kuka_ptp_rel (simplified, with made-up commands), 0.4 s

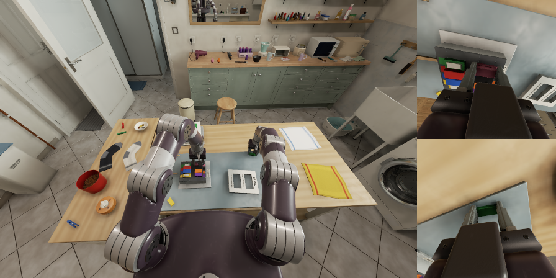R joints 16 77 16 37 1 50 -4, 583 -339 26, 1 1 -100, -21 -98 -1, 44. L joints -19 56 7 90 0 27 19, 479 44 89, 0 0 -100, 0 -100 0, 44. Torso joints 781. Base. Camera 20 -4 854, 65 -2 -76, -3 -100 0

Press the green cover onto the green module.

R: PTP_REL {A1 0.02, A2 0.22, A3 -0.21, A4 -0.21, A5 -0.01, A6 0.19, A7 -0.01}
R: GRIP(33.2)
L: PTP_REL {A1 0.16, A2 -0.14, A3 0.28, A4 0.41, A5 -0.01, A6 -0.57, A7 -0.15}
L: GRIP(33.1)
